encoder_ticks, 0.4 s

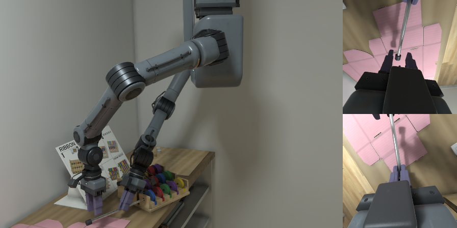R joints 31 0 -87 67 -10 -46 58, 383 182 56, 39 37 -85, 69 -72 0, 9. L joints 76 34 -123 78 -48 -4 0, 476 273 95, 0 1 -100, -69 72 0, 36. Torso joints 762. Base. Camera 205 1434 677, -2 -98 -20, -100 2 -3
2399,2048,1057,2816,1936,1529,2706,9,2907,2433,651,2933,1502,2002,2047,36,762,0,0,2048

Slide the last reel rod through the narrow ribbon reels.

2396,2058,1053,2831,1941,1524,2706,0,2906,2433,651,2936,1503,2000,2048,36,762,0,0,2048
